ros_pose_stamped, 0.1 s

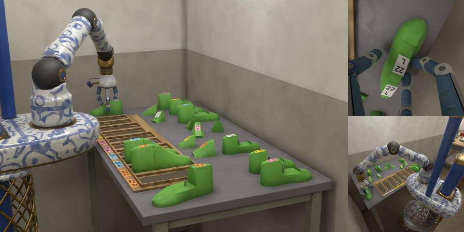R 431 467 890, 1 6 -100, 33 94 6, 49, tips 0 -56 146, 18 10 147, -17 11 147. Base. Camera -328 -1631 1456, 45 85 -27, 88 -47 -2
pose: {position: {x: 0.4309, y: 0.4675, z: 0.8899}, orientation: {x: -0.169, y: -0.985, z: -0.030, w: 0.000}}
gripper: {position: 0.0488}
thumb: {thumb_x: 0.0000, thumb_y: -0.0562, thumb_z: 0.1465}
index: {index_x: 0.0179, index_y: 0.0103, index_z: 0.1466}
middle: {middle_x: -0.0170, middle_y: 0.0111, middle_z: 0.1467}
base: {forward: 0.0000, left: 0.0000, turn_left: 0.000}

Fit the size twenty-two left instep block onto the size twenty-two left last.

pose: {position: {x: 0.4337, y: 0.4714, z: 0.8830}, orientation: {x: -0.169, y: -0.986, z: -0.007, w: 0.005}}
gripper: {position: 0.0497}
thumb: {thumb_x: 0.0000, thumb_y: -0.0565, thumb_z: 0.1460}
index: {index_x: 0.0181, index_y: 0.0103, index_z: 0.1465}
middle: {middle_x: -0.0194, middle_y: 0.0101, middle_z: 0.1468}
